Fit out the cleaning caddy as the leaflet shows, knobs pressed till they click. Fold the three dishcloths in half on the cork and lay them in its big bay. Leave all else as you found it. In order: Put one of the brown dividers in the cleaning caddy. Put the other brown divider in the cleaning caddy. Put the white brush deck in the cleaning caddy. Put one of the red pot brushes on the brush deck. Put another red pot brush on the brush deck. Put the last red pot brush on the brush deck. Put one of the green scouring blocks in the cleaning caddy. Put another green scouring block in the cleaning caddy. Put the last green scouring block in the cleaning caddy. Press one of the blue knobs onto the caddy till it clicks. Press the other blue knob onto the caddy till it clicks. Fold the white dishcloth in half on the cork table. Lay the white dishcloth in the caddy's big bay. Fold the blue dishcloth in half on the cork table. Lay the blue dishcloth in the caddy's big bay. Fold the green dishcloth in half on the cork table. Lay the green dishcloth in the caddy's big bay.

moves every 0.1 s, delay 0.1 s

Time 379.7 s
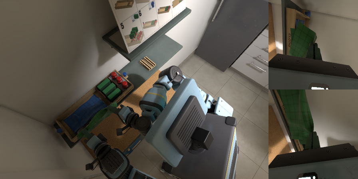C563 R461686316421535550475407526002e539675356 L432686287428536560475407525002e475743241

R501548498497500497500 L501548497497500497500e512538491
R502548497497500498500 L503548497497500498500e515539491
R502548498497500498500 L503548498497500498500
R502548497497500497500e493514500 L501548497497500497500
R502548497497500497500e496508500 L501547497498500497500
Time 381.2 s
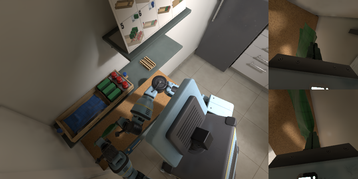C563 R456768318442575530446436555002e530713365 L428768290449577539446436555002e494779228

R482522516492499493500 L483522517492500492500
R484521515493500494500 L484521515493500493500
R493519506496500496500 L493519506
R503517497499500499500 L502516497
R508516492501500501500 L507516492501500501500
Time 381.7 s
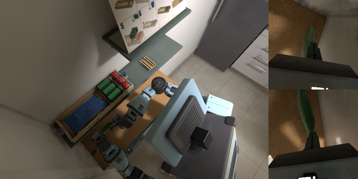C563 R451779323449583523440447560002e531720366 L422779295456584531440447560002e491776232

R508515491 L508515492
R508515491501500501500 L508516491502500501500
R508515491502500502500 L509515490502500502500
R509515491503500503500 L509515490502500502500
R510515490503500503500 L509515490502500502500
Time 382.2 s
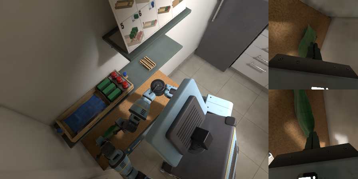C563 R455787318446580525442443558002e530725364 L427787290454582534442443558002e498783225

R509515491502500502500 L509515490503500503500e519516487
R509515490502500502500 L509515490503500503500
R509515490503500502500 L510515491502500502500
R509515491503500503500 L509515491502500502500
R509514491502500503500 L509515490503500503500
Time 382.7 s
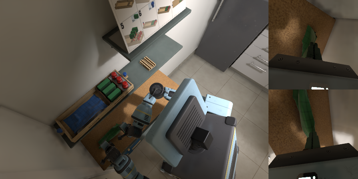C563 R460795313442576529445437555002e529730361 L432795285450578538445438556002e508791217

R510514490502500502500 L510514490503500503500
R510513490503500502500 L510513490502500502500
R510514490503500502500e497507490 L509513490502500502500
R509514490502500503500e497507489 L509514490502500503500
R509514490502500503500 L510514490503500503500
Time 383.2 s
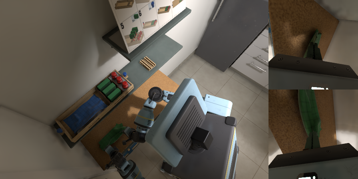C563 R466803308439572532448432552002e527735356 L437803279447574542448433553002e517796209

R510514489502500502500 L510514490503500502500
R510513491503500502500 L509513491502500502500
R505507494 L505507494
R502503498
L500500500
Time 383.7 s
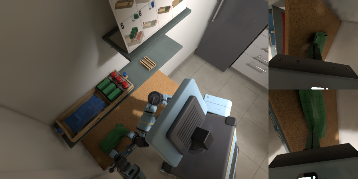C563 R469808304437569535450429550002e527739352 L441808276445571544450430550002e524797203

hold
hold
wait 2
R495488505498500499500 L495488505499500499500
R491475510496500497500 L491476510497500497500e478494519
R489470512496500496500 L489471512496500496500e472491524
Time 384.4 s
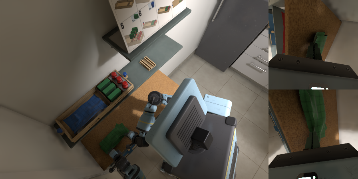C563 R468804306437570533449431551002e527735355 L439804277445572543449431551002e519796207

R489471511496500496500 L489471512496500496500
R489471510496500496500 L489470511497500496500
R489472511496500496500 L489471512497500496500
R488477513497500497500 L488477513497500497500
R486481514497500498500 L487482514497500498500
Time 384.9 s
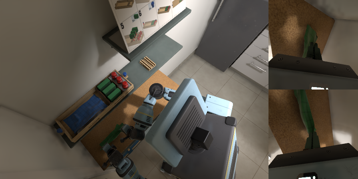C563 R462789312443577528444439556002e529726362 L433789283451578538444438556002e504788218

R486485515497500498500 L486485514498500498500
R486485515497500497500 L486485514498500498500
R487485514498500497500 L487485515497500497500
R486484515498500498500 L486484515497500497500
R486485515498500498500 L486484514498500498500e485481521
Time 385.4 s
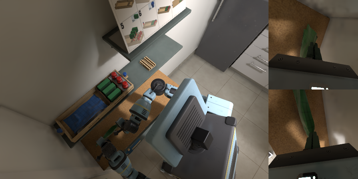C563 R455780319447581524442444559002e530721366 L426780291454582534442444559002e493779228

R487486513497500498500 L487486514498500498500
R492491508 L492491508
hold
hold
L500500500
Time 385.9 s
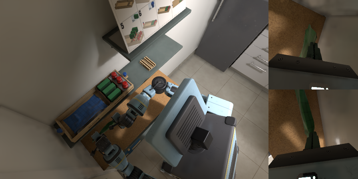C563 R450775324448583522440447560002e531719367 L421775295456584532440447560002e490774233

hold
hold
hold
hold
R500500500500500499500
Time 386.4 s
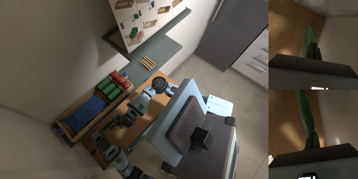C563 R450775324448583522441447560002e531719367 L421775296456584532440446560002e490774233

hold
hold
hold
hold
hold
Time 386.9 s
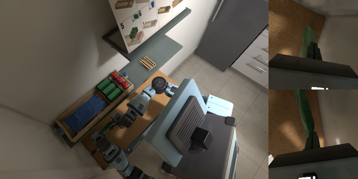C563 R450775324449583522440447560002e531719367 L421775296456584532440446560002e490774233

hold
hold
hold
hold
hold
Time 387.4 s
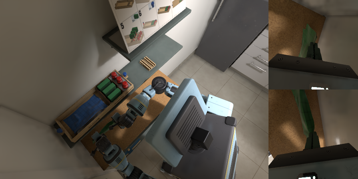C563 R450775324449583522440447560002e531719367 L421775296456584532440446560002e490774233

hold
hold
hold
hold
hold
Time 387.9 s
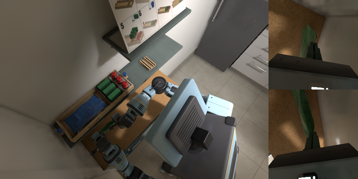C563 R450775324449583522440447560002e531719367 L421775296456584532440446560002e490774233

hold
R501506498 L501505498
R503511497501501500500 L503510496499500499500
R505511495501500501500 L505511495500500500500
R506508493501500501500 L506509494
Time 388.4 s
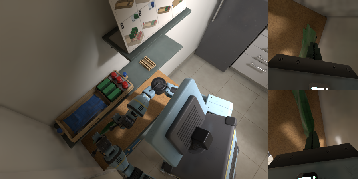C563 R451779323448583523441446560002e531721366 L423779294456584531440447560002e492776232

R507508493501500501500 L507508493501500501500
R507508493501500501500 L507508493501500501500
R506508493501500502500 L506507493501500501500
R506507493502500502500e498500496 L506507493501500501500
R506507493 L506508493502500501500
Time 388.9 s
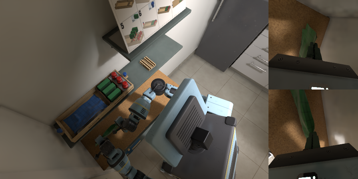C563 R455783319446581525442443559002e530723365 L426783291455583533441444559002e496781227

R506507494501500501500 L506508494
R507508494501500501500 L506508494501500501500
R507508494501500501500 L507507493501500502500
R507510493502500501500 L507509492501500502500
R507511492502500502500 L507512493502500502500
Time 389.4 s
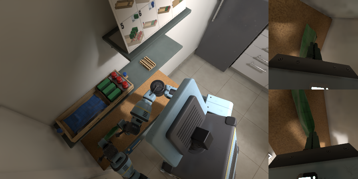C563 R458787316445579527443441557002e529725364 L430787287452581535443441557002e501786222

R507512492502500502500 L507512493502500502500
R507512493502500502500 L507512493502500502500
R507512493502500502500 L507512493502500502500
R507511492502500502500 L507512492502500502500
R507512492502500502500 L507512492502500502500e516510490
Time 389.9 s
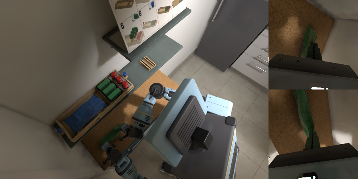C563 R462794312441575530446436555002e528729360 L434794283449577539445437555002e508791215

R507512493502500502500 L507512493502500502500
R507512493502500502500 L507512493502500502500
R507512493502500502500 L507512493502500502500
R507513493502500502500 L507513493
R507513493502500501500 L507513493502500502500
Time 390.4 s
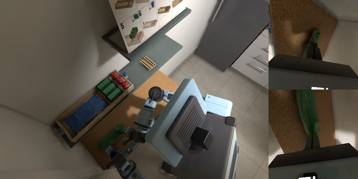C563 R466800308439572532448432552002e527734357 L438800279447574541447433553002e516795209

R507513493502500501500 L507513493
R507513493502500502500 L507513493502500502500
R507513493 L506513493
R506512493501500502500 L506512493501500502500
R504507496 L504507496501500501500
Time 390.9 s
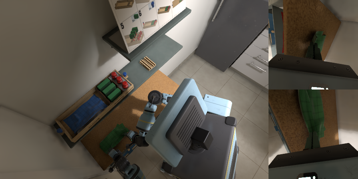C563 R470807304437569534450430551002e527739352 L441807276445571543450430551002e524797203

R501502499
L500500500
hold
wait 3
L500499499
hold
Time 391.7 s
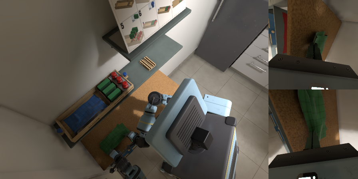C563 R470808304436569535451429550002e527740352 L442808275445571544450430550002e525798202

hold
hold
R500500500500500500515 L500501500500500500515
hold
hold
hold
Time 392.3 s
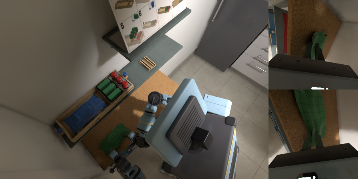C563 R470808304436569535451429550017e527740352 L442808275445571544450430550017e525798202

hold
hold
R504495497500500499500 L502494497
R507490494499500498500 L505489494499500499500e500500500
R508487493499500498500 L507487493498500498500
R507487494498500497483 L506487494498501498483
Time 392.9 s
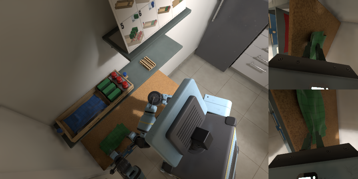C563 R472804302438571534449431551017e527738352 L444804273446572543449431551017e525798202

R503487498495500494500e500488508 L501487497495500495500
R499487503491500492500 L497486501491500491500
R498485505489500490500 L496485504489500490500
R498485505489500489500 L496485503489500490500
R498484504490500490500 L496485502490500489500
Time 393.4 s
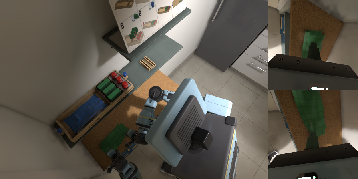C563 R473797303450584522440448560000e528732360 L443796273457585531440447561000e511793209

R498486504490500491500 L496485501491500490500
R499491503494500494500 L497490501494500494500
hold
hold
R500500500500500500500
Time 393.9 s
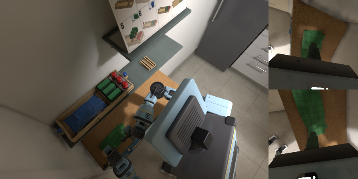C563 R472793304458589514436459565000e530730363 L441792273465591523436459565000e503788215

R498502503499500499500 L499502502499500499500
R490510515495500495500 L490510512495500495500
R482519527490500491500 L480519523491500491500
R479523534488500490500 L476522529489500489500
R480521533489500490500 L478521528490500489500
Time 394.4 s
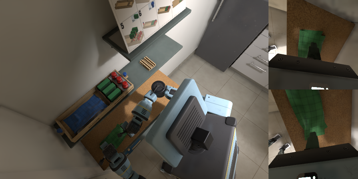C563 R466799313468595503432474569000e534734368 L434799281476596512432474569000e495781224

R487517521492500492500 L486518517493500492500
R494514508495500495500 L495515506496500496500
R499513500497500496500 L499513500498501498500
R500512500498500496500 L500512500499501498500
R500512500498500496500 L500512500499500497500e502500505
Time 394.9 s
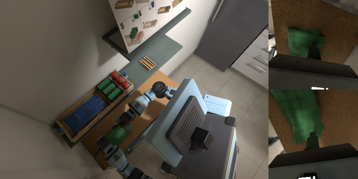C563 R462807319479598494430489570000e534739367 L431807285485599504431487571000e491776231

R499512500498500496500 L500512500498500497500
R500508500 L500509500
R500503500500500499500
hold
R500500500
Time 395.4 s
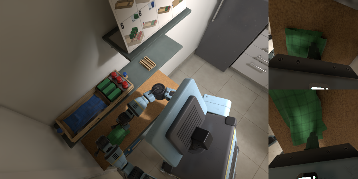C563 R462811319483598492429493571000e534741365 L431811285488599502430490571000e492776233

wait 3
R500501500 L500501500
R500502500
R500502500 L500502500
R500501500 L500502500
R500501500 L500502500
R500502500 L500502500
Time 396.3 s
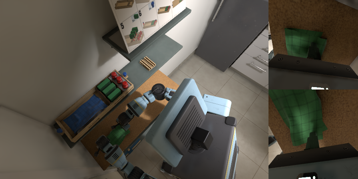C563 R462811319483598492430493571000e534741365 L431812285488599502430490571000e492776233

R500502500
R499502500 L501502498
R497502500 L501502496
R496501500 L501502495
R496501500 L501502494
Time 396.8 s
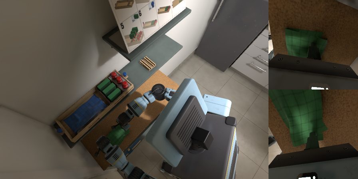C563 R461812319483598492430493571000e533741365 L431812285488599503430490571000e492776232

R496502500 L502501494
R495501500 L502502494
R495501500 L501502494
R495501500 L501502494
R496501500 L501502494
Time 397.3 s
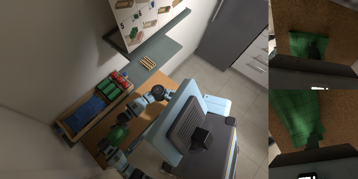C563 R460812319483598492430493571000e532741363 L432812282488599503430489571000e493778229

R496501500 L501502494
R496501500 L502502494
R495501500 L502502494
R495501500 L501502494
R496502500 L501502494
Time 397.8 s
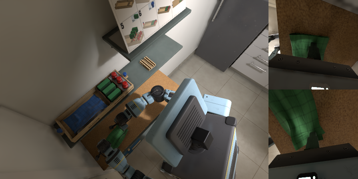C563 R458812319483598492430493571000e531741361 L433812279488599503430489571000e494779227

R496501500 L501502494
R495501500 L502502494
R495501500 L502502494
R496501500 L501502494
R496501500 L501502494
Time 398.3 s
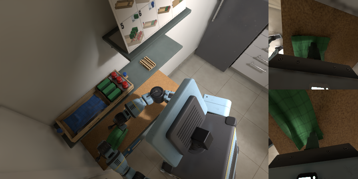C563 R456812319483598492429493571000e531741359 L434812277488599503430489571000e495781225

R496501500 L501502494
R497501500 L501502495
hold
hold
hold
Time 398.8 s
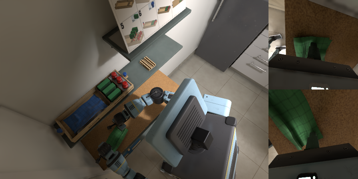C563 R454812319483598492429493571000e530741358 L434812275488599503430489571000e495781224

hold
R501494499501498501536 L501494498502497502536
R502486498501496502500 L502487497504495503500
R502481497502495503500 L503483498505494504500
R504482494502494504500 L505483499505494505500
R512487484502492505500 L510487496507493505500
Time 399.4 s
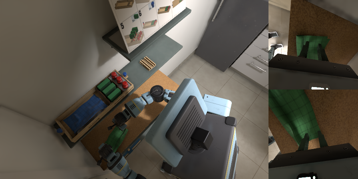C563 R456805317479598494425488565036e531738362 L436806274482598509426480564036e497783221

R521492475503491505500 L515492492508492506500
R524494469503491506500 L519495491509491506500
R523495471503492506500 L518495492508492506500
R515497482502495504500 L511497495505495504500
R505499493
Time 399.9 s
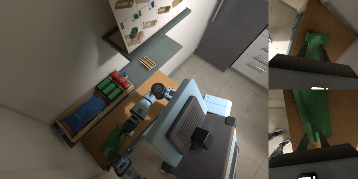C563 R467802304470595495418477553036e532736365 L444802270470593519421464550036e508791215

hold
hold
R501506501498499496493 L501505499497501496491
R502512503497499493500 L503511499495501492500
R502515504497500493500 L503514499494500490500
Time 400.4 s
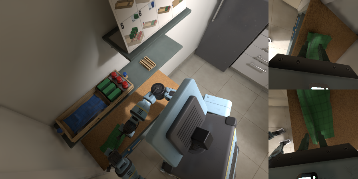C563 R467804304475597492417483553029e532738364 L445805270475596515419471551027e507790216

R502514503497500493500 L502514499494500490500
R503514503497500492500 L502513498494500490500
R502513503497500493500 L503512498495501491500
R501508502498500496500 L502507499497501495500
R501503501 L501503499
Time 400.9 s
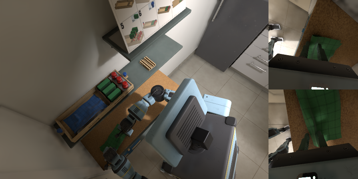C563 R468811306487598487415495553029e532741362 L446811269491599506416489554027e503788219

hold
R500500500
hold
R500501500
R500501500 L500501500
R500501500 L500502500
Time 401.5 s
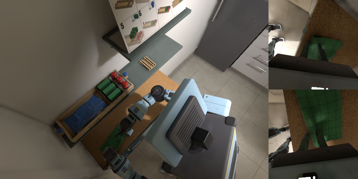C563 R468811306487598487415495553029e532742362 L446811269491599506416489554027e504788219

R500501500
R500502500 L500501500
L500501500
R500501500 L500502500
R500501500
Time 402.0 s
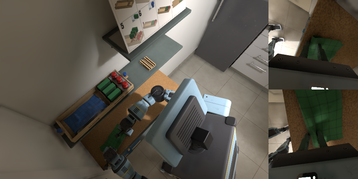C563 R468812306487598488415495553029e532742362 L446812269491599506416489554027e504788219

R500502500 L500501500
L500501500
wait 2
R498501501 L499502501
R497501502500500499493 L497502502500500500490
R497501502 L496502502500500500490
